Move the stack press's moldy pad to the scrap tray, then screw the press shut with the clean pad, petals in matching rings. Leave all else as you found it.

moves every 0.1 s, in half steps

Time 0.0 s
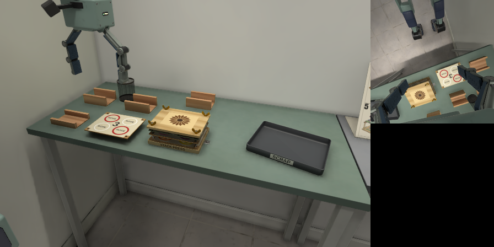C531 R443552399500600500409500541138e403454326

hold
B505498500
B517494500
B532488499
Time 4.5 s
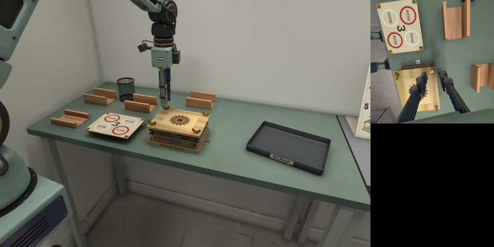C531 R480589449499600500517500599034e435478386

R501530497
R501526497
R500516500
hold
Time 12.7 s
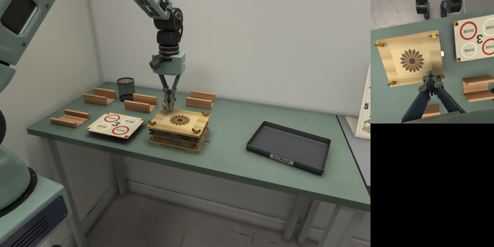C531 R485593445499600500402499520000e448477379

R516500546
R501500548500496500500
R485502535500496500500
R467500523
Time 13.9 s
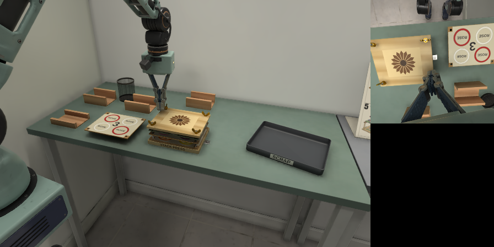C531 R477593444500600500401500512000e444475378

R548500490
R545500504500496500500
R533500516500496500500
R519500533500496500500
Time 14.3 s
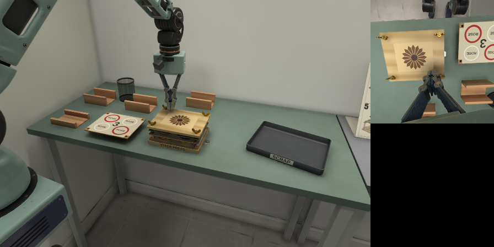C531 R486592446500600500400500509000e448478378

R507500545500496500500
R494500546500496500500
R482500534
R465500520500496500500
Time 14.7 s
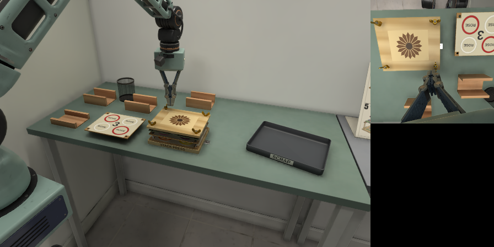C531 R484592454499600500400499507000e449482384

R455500507
R456498495502496499500
R468498481500496500500
R483500466500496500500
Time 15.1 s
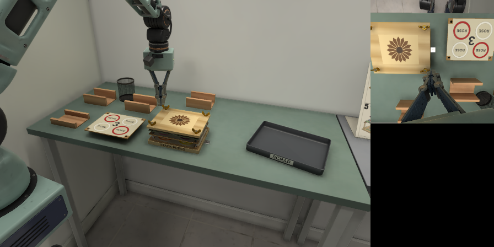C531 R475592452500600500400500504000e445479382

R493502455
R507500456500496500500
R520498467
R536500482498496501500
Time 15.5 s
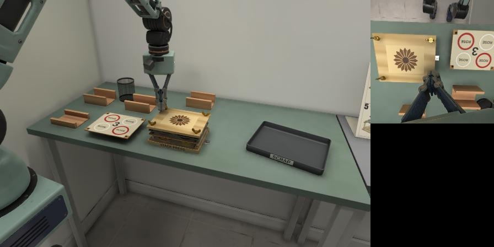C531 R478592443500600500400500501000e445475377

R547500497
R543502509500496500500
R532500519500496500500
R515500535500496500500
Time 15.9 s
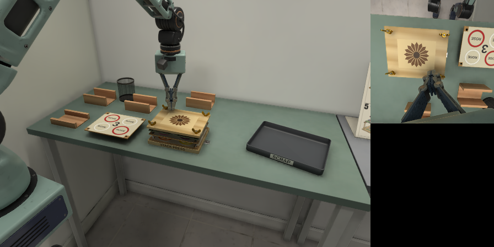C531 R486592446499600500400499498000e449478378

R503500547
R489500544500496500500
R482500534
R484504522
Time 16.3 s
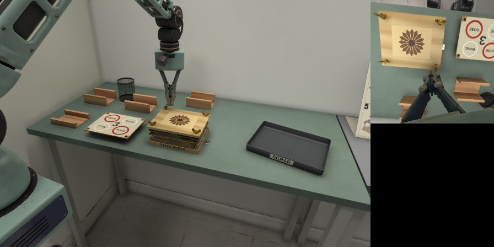C531 R484592455499600500400499496000e450483384

R489506516
R497504508
hold
hold
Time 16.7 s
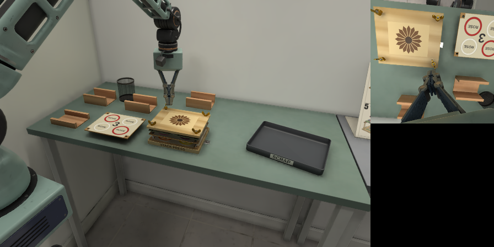C531 R483593456499600500400499496000e449484385

R500500500500498500523
hold
hold
hold
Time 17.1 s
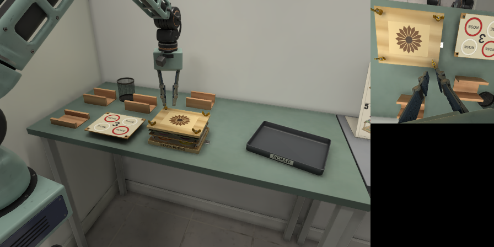C531 R483593456499600500400499495023e449484385

hold
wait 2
R489500496
R482500488500498500500
R486500478500496500500
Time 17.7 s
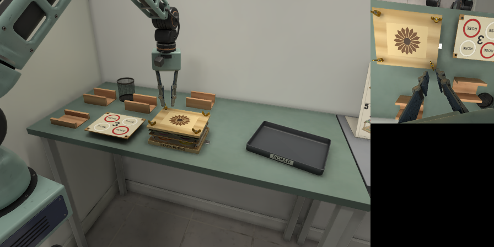C531 R481593455499600500400499495023e449483384

R496500471500496500500
R500500471500496500500
R501498478500496500500
R501500487
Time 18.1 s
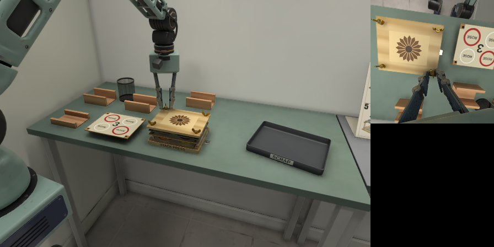C531 R480593449499600500400499491023e448479381

hold
hold
R500500500500500500477
hold
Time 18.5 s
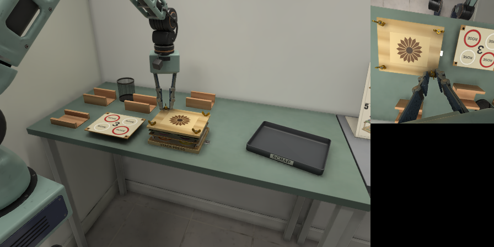C531 R480593449499600500400499491022e448479380

hold
hold
hold
hold
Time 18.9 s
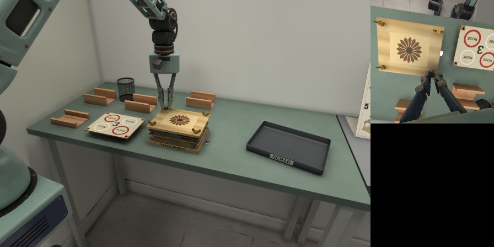C531 R480593449499600500400499491011e448479380

hold
R501496502
R501490502
hold
hold
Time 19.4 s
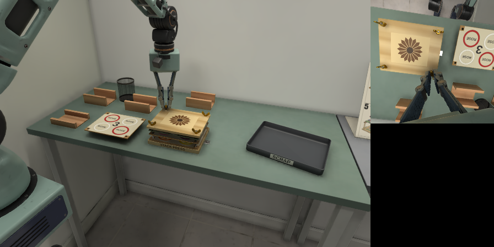C531 R480592449499600500400499491011e448478380

hold
R500490500
R504480498
R516474493500506500500
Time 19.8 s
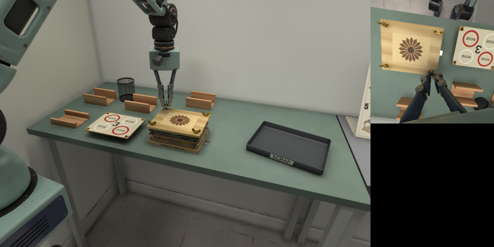C531 R481590449500600500400500491011e447477379

R535474489500514500500
R558484483500524500500
R576494475500532500500
R588500472500538500500
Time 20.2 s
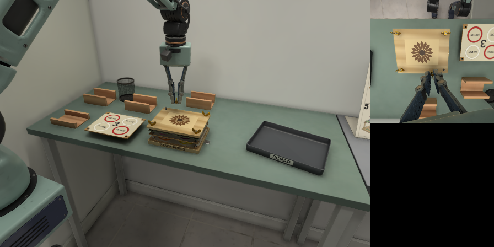C531 R492586445500600500400500508011e451478378

R590502471500538500500
R589502474500536500500
R586500473500536500500
R588500472499538498500
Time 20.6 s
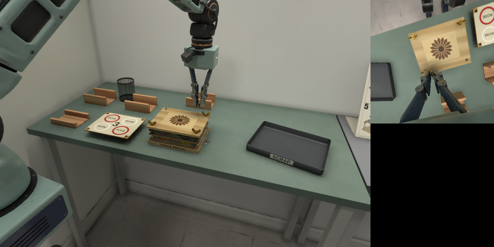C531 R512586439499600500407499536011e459484378

R586502473499538498500
R581508475502536499500
R571518477502536499500
R552536484499536498500
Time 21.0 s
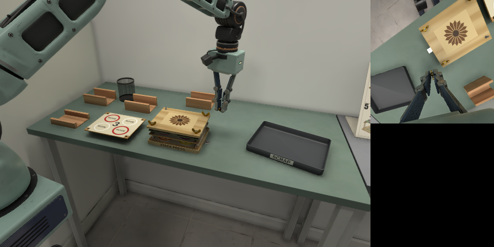C531 R530588434499600501420499561011e467492378

R533556490499536498500
R515574495499536498500
R505582498502536499500
R501572502502528499500
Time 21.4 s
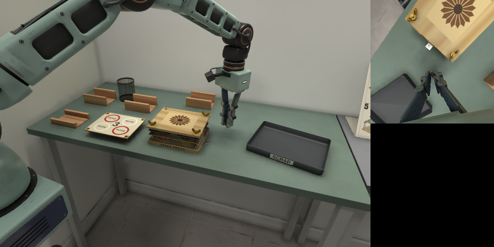C531 R534601432499600500437499578011e471500381

R500554500499518498500
R500532500
R500516500500502500500
R500504500
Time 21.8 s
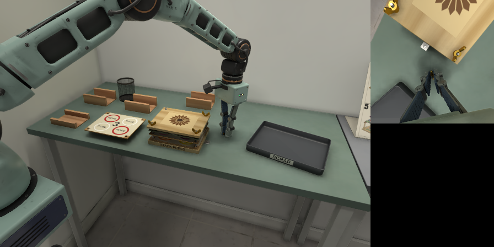C531 R534611432500600500447500585011e472504383

hold
hold
R500500500500500500512
hold
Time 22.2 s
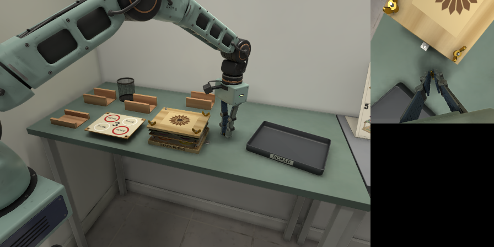C531 R534611432500600500447500585013e472504383

hold
hold
R500494500
R500486500500502500500
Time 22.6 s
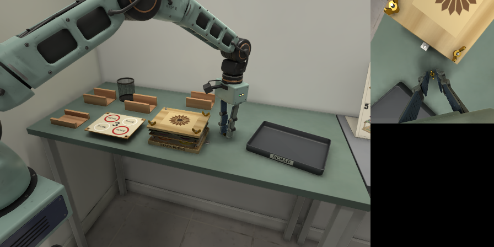C531 R534611432499600500447500585023e472504383

R500468500500504500500
R498446501500506500500
R497426499500510500500
R494416496500514500500
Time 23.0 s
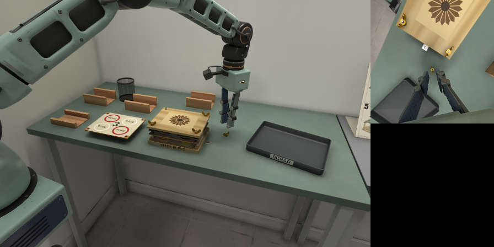C531 R534597432500600500453499588023e470498381

R487424490500518500500
R478444479500522500500
R467464471500526500500
R455484463500532500500
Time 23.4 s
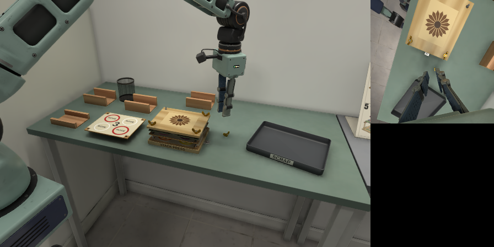C531 R528587427500600501469499595023e463487378

R448496457499534503500
R446500456499534503500
R448502455500536500500
R445502454500536500500
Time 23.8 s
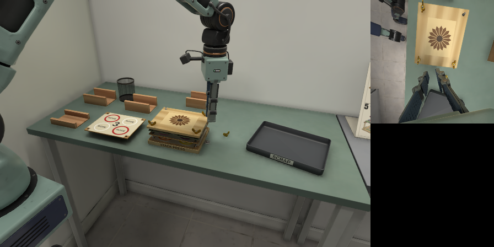C531 R516587417500600501496499600023e454477373

R448502457498532501500
R455502463498528501500
R466500473498522501500
R479500483499514503500
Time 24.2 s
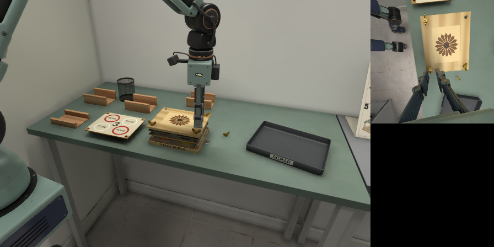C531 R507587410500600500515500599023e446470369

R490502491499508503500
R497500497
R497500499500500500500
R500500500
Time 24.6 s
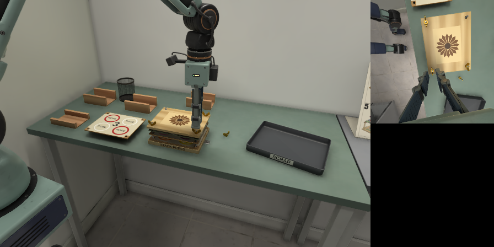C531 R507587409500600500517500598023e445469368

hold
R500504500
R500512500
R500520500
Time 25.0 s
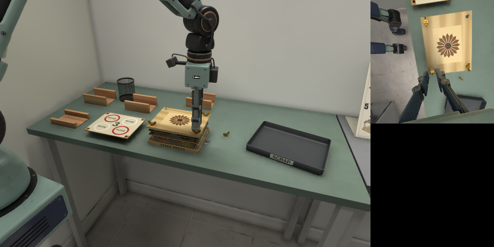C531 R507589409500600500517500599023e446470369

R500528500500502500500
R500528500
R500520500
R500510500
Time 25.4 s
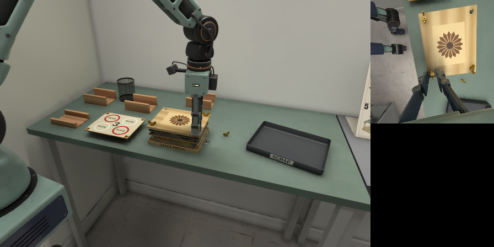C531 R507594409499600500518500598023e447472371

R500504500
hold
R500500500500500500477
hold
hold
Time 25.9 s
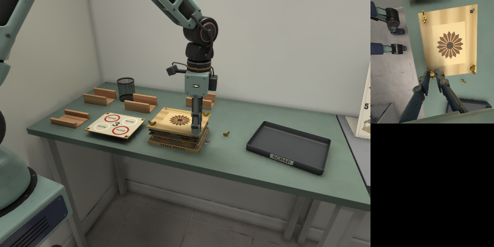C531 R507594409500600500518500598015e448472371

hold
hold
hold
R500500500500494500500
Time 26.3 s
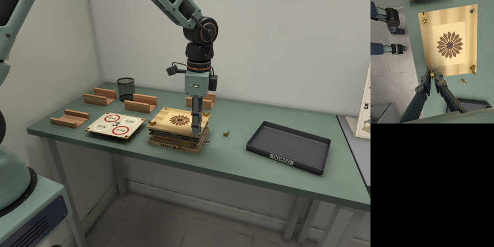C531 R507594409500600500518500598010e448472371

R500500500500454500500
R502500499500412500500
R502500499500392500500
R502500499500388500500
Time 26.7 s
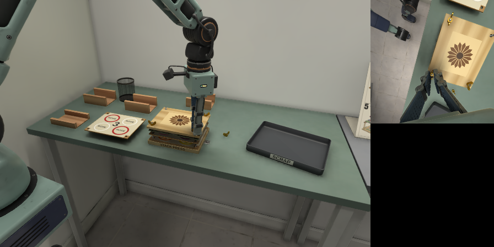C531 R506594409500600500465500594010e450471368

R502500499500388500500
R502500499500396500510
R502500499500436500509
R502500499500478500500
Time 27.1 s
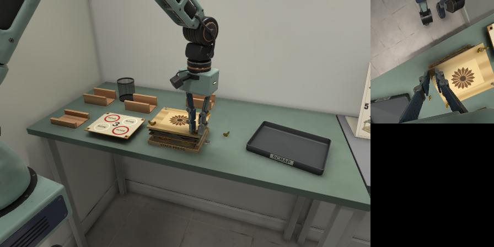C531 R507594409500600500413500549020e454471363

hold
hold
hold
R506500513
R513500525
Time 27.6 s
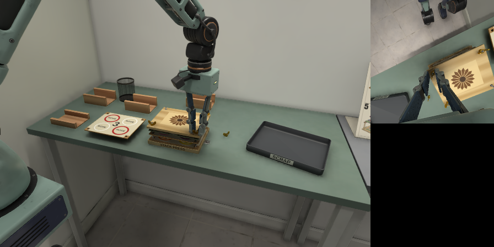C531 R507594410500600500412500548019e454472364

R516502530
R514500527
R510500517
hold
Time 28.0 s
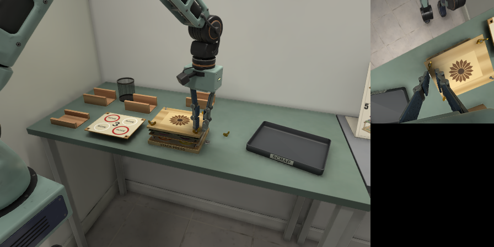C531 R510594416500600500412500548019e456475367

hold
R499500498500500500481
hold
R500500500
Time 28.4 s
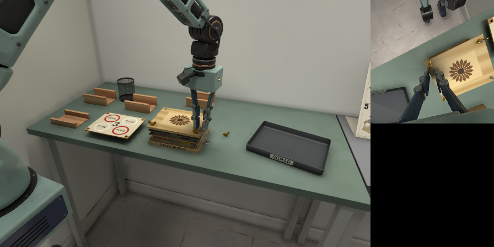C531 R510594416500600500412500548014e457475367

hold
hold
hold
hold
hold
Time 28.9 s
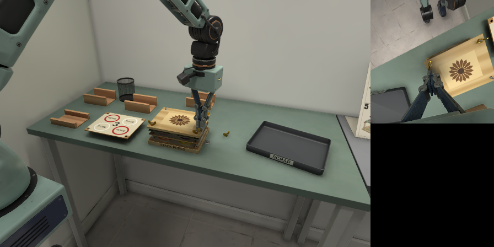C531 R510594416500600500412500548000e456475367

R482496508
R465494511
R456494489500498500500
R460498459
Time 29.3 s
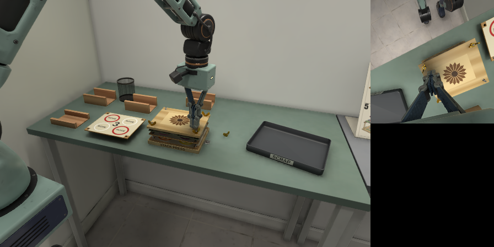C531 R504593416500600500412500547000e453472366

R476498445500498500500
R497500449500496500500
R522500460
R540500471499498503500
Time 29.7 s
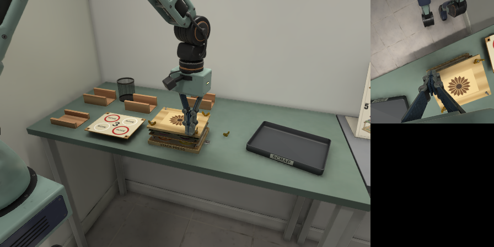C531 R502593406500600501411500546000e451468360

R546500484498498501500
R538500503500496500500
R531500526
R527500541499498498500
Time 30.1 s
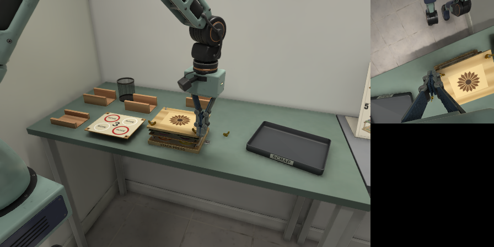C531 R511593405499600500410499543000e456471361

R511500545499496498500
R495500537
R474500531502496499500
R459500527
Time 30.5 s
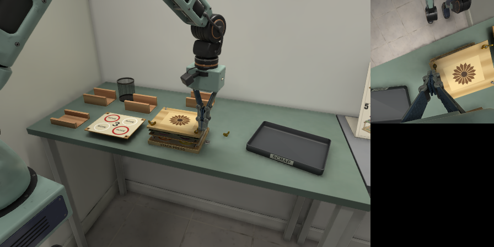C531 R512593413500600500409500542000e456474365

R454500514500498500500
R461500495500498500500
R471500474500496500500
R477500458
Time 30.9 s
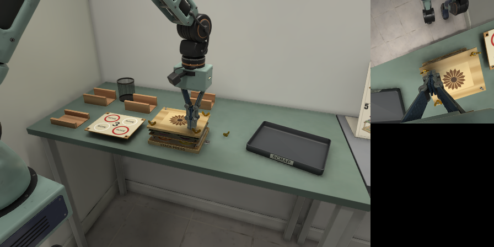C531 R503593413500600500408500539000e452470364

R488500453499498503500
R506498460501496502500
R526500471
R542500477500498500500
